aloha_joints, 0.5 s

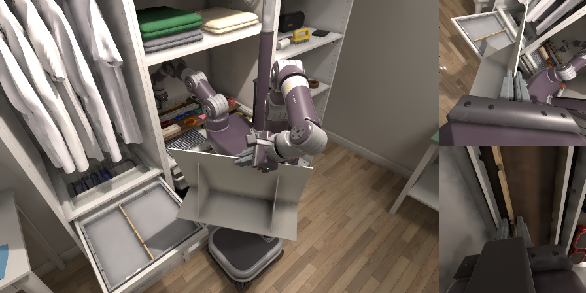R joints 86 59 8 58 -1 52 94, 93 -736 94, -1 -5 -100, 0 100 -5, 20. L joints 50 -3 18 89 -139 -104 -89, 328 283 462, 23 -72 -65, -70 -59 40, 7. Torso joints 800. Base. Camera 706 683 959, -47 -62 -63, -78 63 -4
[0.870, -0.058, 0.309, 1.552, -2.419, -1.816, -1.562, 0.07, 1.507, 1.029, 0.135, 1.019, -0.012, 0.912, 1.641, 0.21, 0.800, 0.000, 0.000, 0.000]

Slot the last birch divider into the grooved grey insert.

[0.872, -0.056, 0.308, 1.550, -2.418, -1.820, -1.561, 0.00, 1.508, 1.008, 0.138, 1.035, -0.006, 0.907, 1.636, 0.00, 0.800, 0.000, 0.000, 0.000]
